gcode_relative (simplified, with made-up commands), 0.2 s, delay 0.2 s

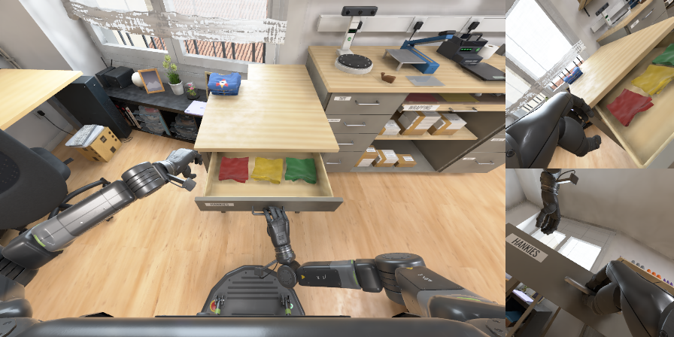R 380 -53 702, 91 24 -33, 32 9 94, 0, tips 15 41 124, 21 49 125, 4 47 124, -12 46 121, -28 49 109. L 484 208 837, 30 -8 -95, -92 24 -31, 36, tips 15 -21 124, 21 -72 126, 4 -72 125, -13 -72 122, -28 -75 109. Base. Head 0 49. Camera 103 1 1339, 61 0 -80, 0 -100 0

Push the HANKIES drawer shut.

T1 G91 G1 X15.6 Y-0.7 Z0.6
T1 M100 (thumb) 0.5 -1.2 0.3
T1 M100 (index) -0.6 0.1 0.0
T1 M100 (middle) 0.5 1.1 0.6
T2 G91 G1 X0.0 Y0.0 Z0.0 A0.0 B0.0 C0.0 S35.4
